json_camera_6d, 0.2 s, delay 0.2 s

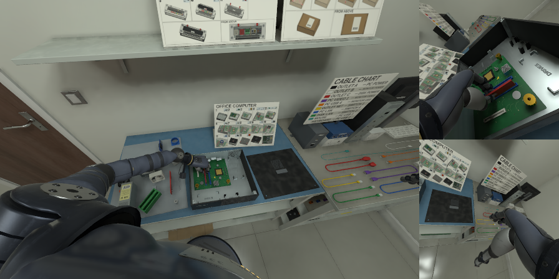R 513 149 339, 0 65 76, 37 -71 60, 96, tips 15 -12 123, 21 106 124, 4 106 125, -13 107 122, -28 104 102. L -31 190 822, 12 63 77, -98 18 0, 0, tips 15 -41 123, 23 -54 125, 7 -54 125, -10 -43 57, -22 -41 51. Base. Camera 788, 0 -65 -76
{"right": {"position": [0.513, 0.149, 0.339], "rotation": [-0.930, -0.279, 0.238, 0.367, -0.708, 0.604], "gripper": 0.096, "thumb": [0.015, -0.012, 0.123], "index": [0.021, 0.106, 0.124], "middle": [0.004, 0.106, 0.125], "ring": [-0.013, 0.107, 0.122], "little": [-0.028, 0.104, 0.102]}, "left": {"position": [-0.031, 0.190, 0.822], "rotation": [0.140, 0.757, -0.638, -0.983, 0.182, 0.001], "gripper": 0.000, "thumb": [0.015, -0.041, 0.123], "index": [0.023, -0.054, 0.125], "middle": [0.007, -0.054, 0.125], "ring": [-0.010, -0.043, 0.057], "little": [-0.022, -0.041, 0.051]}, "base": [0.000, 0.000, 0.000]}

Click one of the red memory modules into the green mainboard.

{"right": {"position": [0.514, 0.147, 0.341], "rotation": [-0.930, -0.279, 0.239, 0.367, -0.706, 0.606], "gripper": 0.096, "thumb": [0.015, -0.012, 0.123], "index": [0.021, 0.106, 0.124], "middle": [0.004, 0.106, 0.125], "ring": [-0.013, 0.107, 0.122], "little": [-0.028, 0.104, 0.102]}, "left": {"position": [-0.032, 0.188, 0.818], "rotation": [0.138, 0.755, -0.642, -0.984, 0.176, -0.005], "gripper": 0.000, "thumb": [0.021, -0.078, 0.101], "index": [0.019, -0.035, 0.115], "middle": [0.004, -0.034, 0.113], "ring": [-0.010, -0.043, 0.057], "little": [-0.021, -0.041, 0.051]}, "base": [0.000, 0.000, 0.000]}
